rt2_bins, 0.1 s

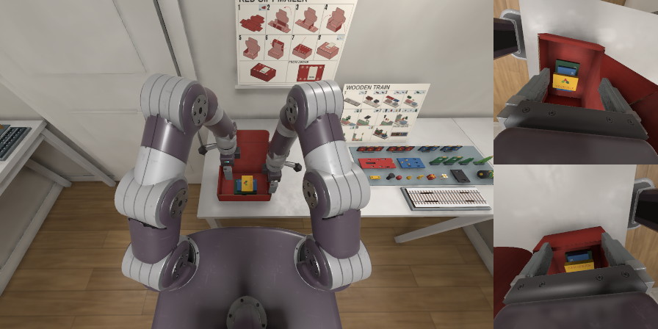R 392 -106 86, 0 0 -100, -100 0 0, 94. L 421 71 154, -1 1 -100, 100 0 -1, 94. Base. Head 0 57. Camera 9 1 810, 54 0 -84, 0 -100 0

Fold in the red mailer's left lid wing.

0 128 128 128 128 128 128 0 122 129 128 128 128 128 0 128 128 128 128 128
